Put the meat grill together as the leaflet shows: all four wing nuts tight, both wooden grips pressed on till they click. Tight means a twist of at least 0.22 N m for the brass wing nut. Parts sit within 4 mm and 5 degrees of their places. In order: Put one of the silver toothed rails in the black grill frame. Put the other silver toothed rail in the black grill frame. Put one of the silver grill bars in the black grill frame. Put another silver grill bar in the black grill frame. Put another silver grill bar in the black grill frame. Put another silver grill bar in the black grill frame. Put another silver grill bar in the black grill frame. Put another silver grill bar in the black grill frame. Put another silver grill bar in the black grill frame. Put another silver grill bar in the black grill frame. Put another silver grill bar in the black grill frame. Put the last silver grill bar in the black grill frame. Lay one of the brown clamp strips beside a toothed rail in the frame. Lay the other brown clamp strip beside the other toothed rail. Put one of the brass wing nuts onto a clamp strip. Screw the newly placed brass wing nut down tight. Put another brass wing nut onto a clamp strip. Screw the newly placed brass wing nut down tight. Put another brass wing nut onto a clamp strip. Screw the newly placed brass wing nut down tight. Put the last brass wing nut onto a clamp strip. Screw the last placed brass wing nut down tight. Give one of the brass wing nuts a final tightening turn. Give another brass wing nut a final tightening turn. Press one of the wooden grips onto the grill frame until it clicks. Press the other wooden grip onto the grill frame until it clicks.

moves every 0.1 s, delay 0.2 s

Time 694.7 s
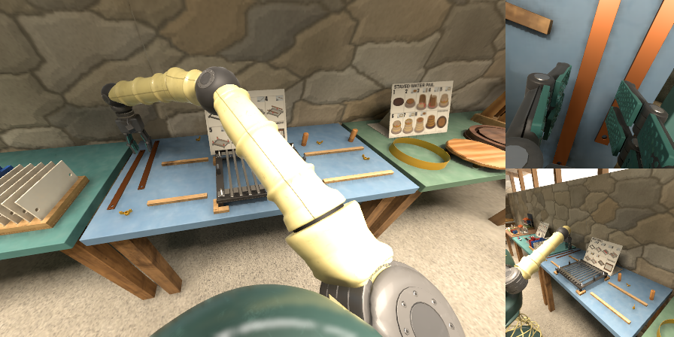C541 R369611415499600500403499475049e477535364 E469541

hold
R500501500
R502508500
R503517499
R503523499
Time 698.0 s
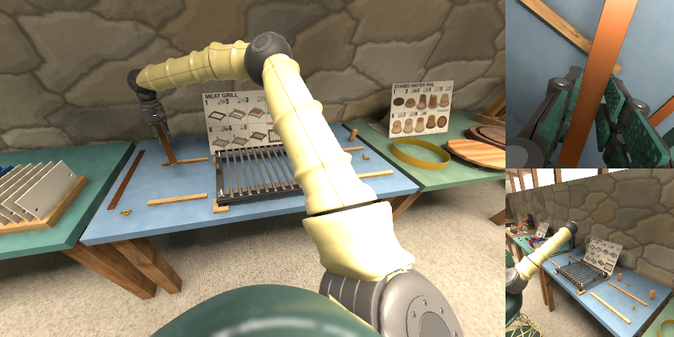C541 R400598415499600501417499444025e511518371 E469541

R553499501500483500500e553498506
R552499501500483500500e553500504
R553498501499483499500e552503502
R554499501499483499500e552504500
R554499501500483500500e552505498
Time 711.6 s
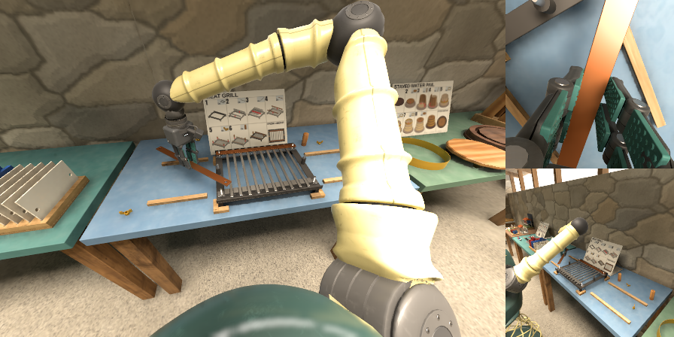C541 R441598374499600500448499415025e557507369 E469541

R553499489500485499500e556517493
R554499489500485499500
R553499489500485499500
R553499489500485499500
R552500489499486499500e557531486
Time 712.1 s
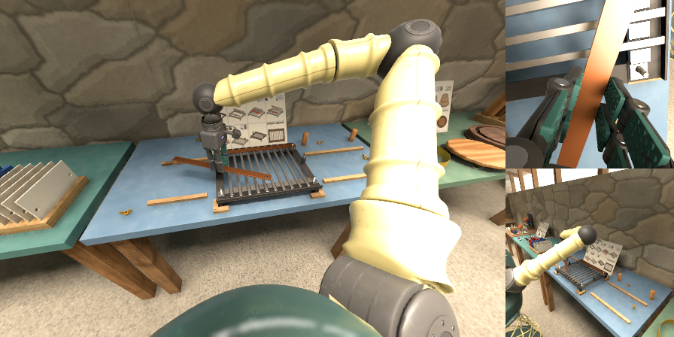C541 R470597368499600500475500403025e588514365 E469541

R553499489499485500500
R553499490500485500500
R551500489500486499500
R541504491500488499500
R529509494500491499500
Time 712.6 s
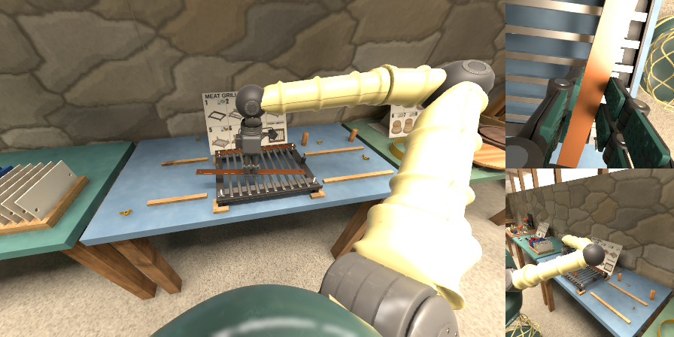C541 R499598362498600500504500400025e621532355 E469541

R517514496
R507515498500498499500
R501509499
hold
hold
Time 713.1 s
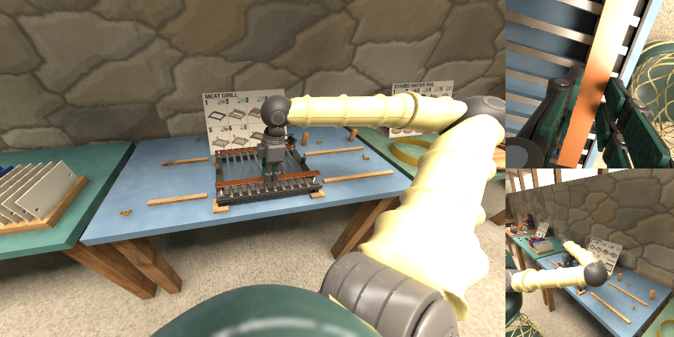C541 R514604359499600500519500402025e634547349 E469541

hold
R500499500
R500500500
R501501499500501500500
R501502499
R500504500
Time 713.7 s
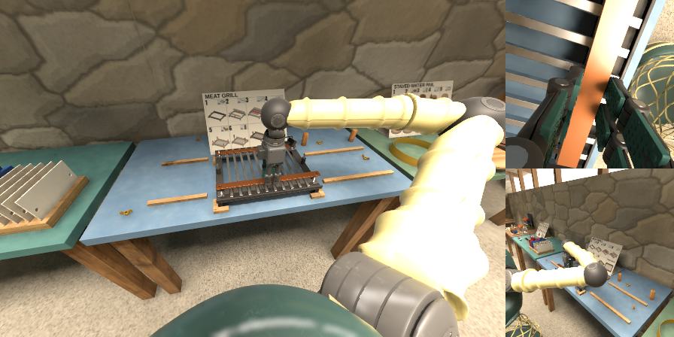C541 R514605360499600500518500402025e635548349 E469541

R499506500
R500506499
R500504499
hold
hold
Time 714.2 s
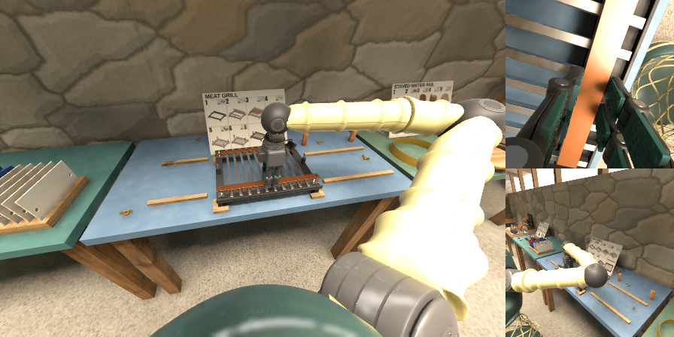C541 R514608360499600500518500402025e635549349 E469541

hold
hold
R500501499
R500504499
R500505500
R499503500
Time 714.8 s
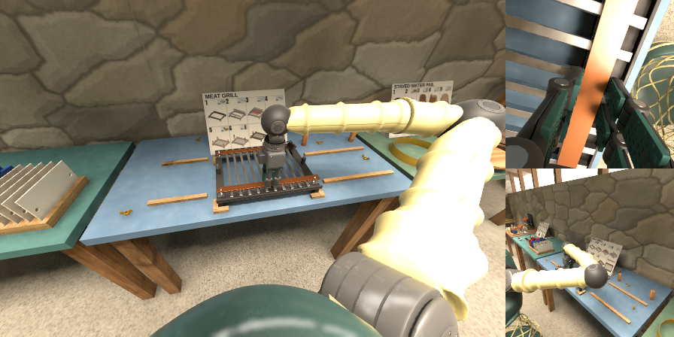C541 R514610359499600500518500402025e635549349 E469541

hold
hold
hold
R500500500500500500510
R500500500500500500509
hold
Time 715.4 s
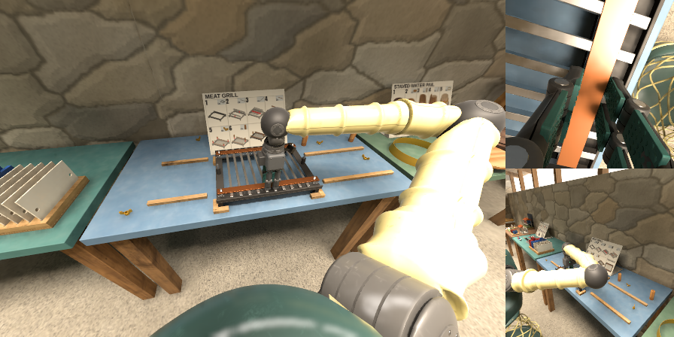C541 R514611360499600500518500402025e635549349 E469541

hold
R497493499500500500506
R493482498e495492503
R481480496500499500500
R462488493500498500500
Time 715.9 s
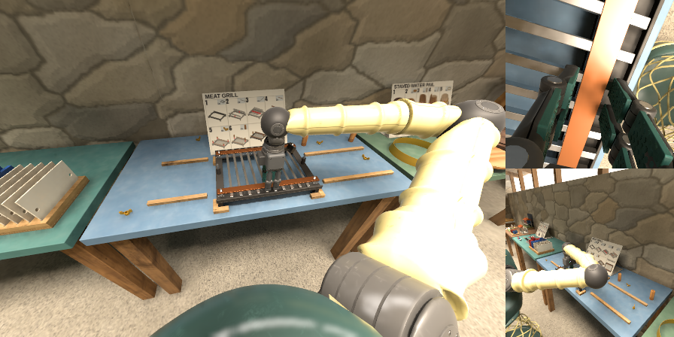C541 R514609359499600500518500402040e633548350 E469541

R449496492500498500500
R444499491500498500500e441456526
R446500491500498500500e440465524
R446500492500498501500
R445500491499498501500
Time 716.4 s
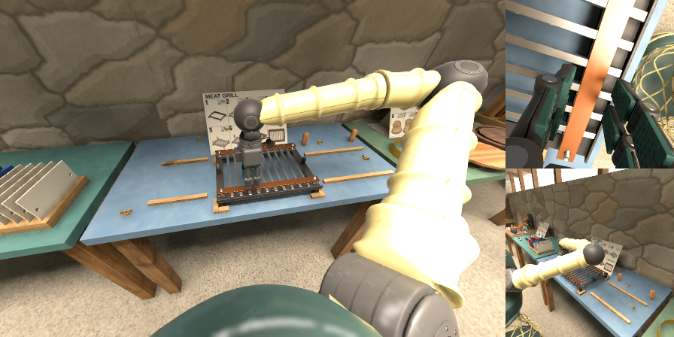C541 R490604356500600500521500402040e605525362 E469541

R446499490500498501500e441478514
R446500491500498501500e441483513
R446500492500498501500e441486510
R445500491500498501500e441488507
R445500491500498501500e442491505
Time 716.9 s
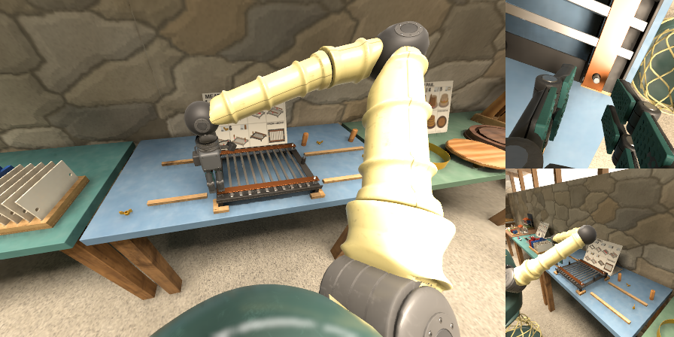C541 R460604351500600500525500403040e571512369 E469541

R446500492500498501500e444493503
R446501492500498501500e445496501
R446500491500498501500e446499499
R446500491500498501500e447500498
R446500492500498501500e448501496
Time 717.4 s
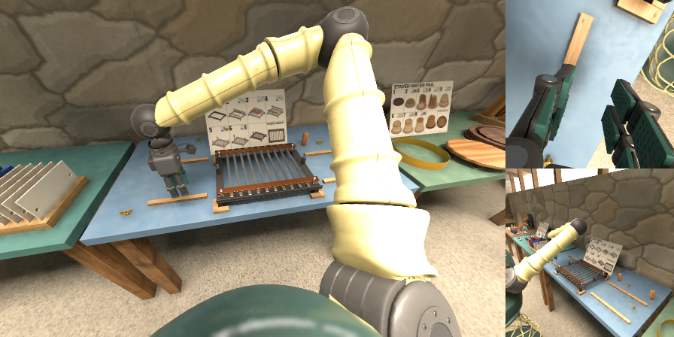C541 R433604346500600500528499404040e545508371 E469541

R446500492500498501500e448504494
R446500492500498501500e450506492
R446500492501498501500e450507491
R450504492501498501500e454509491
R458511493500498501500e461511493
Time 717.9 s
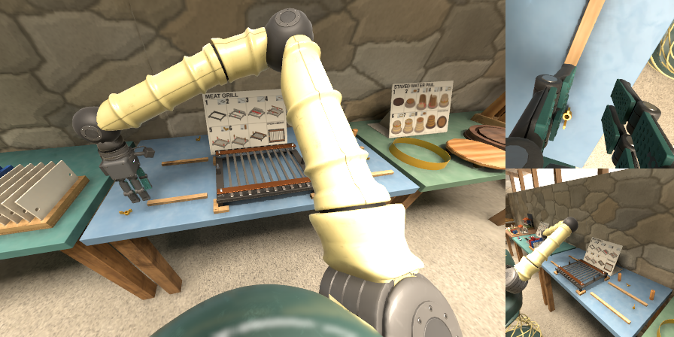C541 R403604341500600499532499405040e515509368 E469541

R472517496e472512496
R486521499e484511500
R496517501e494508502
R500508501
hold
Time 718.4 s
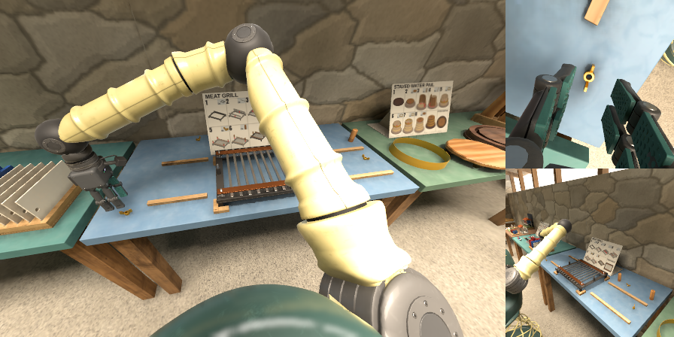C541 R384611338500600499534499406040e496515365 E469541

hold
R501511500500501500500
R502523500500503500500
R501526500e494511503
R500521500e495511504
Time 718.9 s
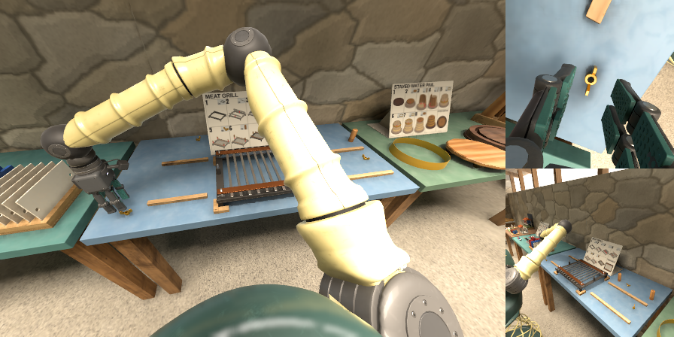C541 R384615338500600499534500406040e495517365 E469541

R500516500e496507502
R500510500e497504501
R500504499e499502501
hold
hold
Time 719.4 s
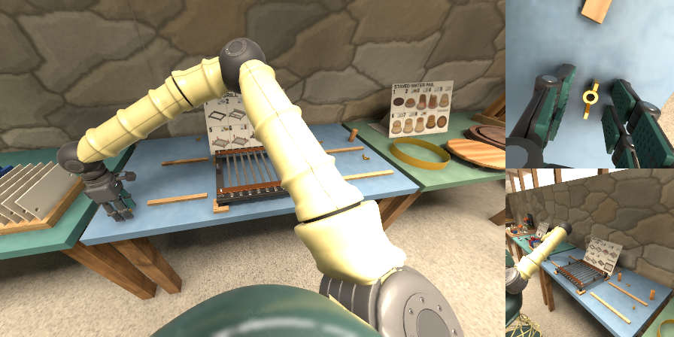C541 R385626338500600499532499405040e492521366 E469541

R500499500500500500460
hold
hold
hold
hold
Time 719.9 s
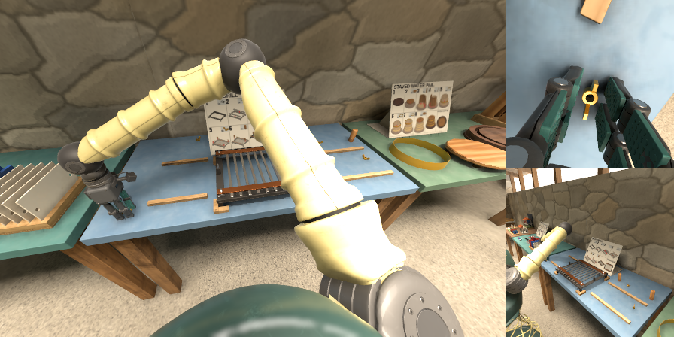C541 R385626338500600499532499405011e492521367 E469541

hold
R500487500
R500473500e507489497
R502459499500499500500e512484496
R506453500500496500500e516481496
R515453502500488500500e525484501
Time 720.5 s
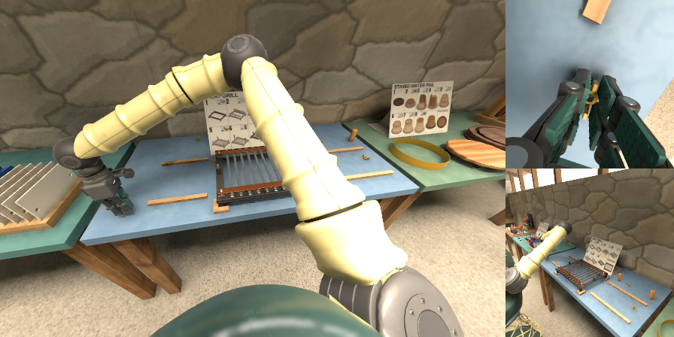C541 R385618338500600499532500405011e496517366 E469541

R526462504500479499500e533490507
R535476506500473499500e537498512
R538491506500470499500e539506516
R540499506500469499500e539511517
R540500506499469499500e540512516
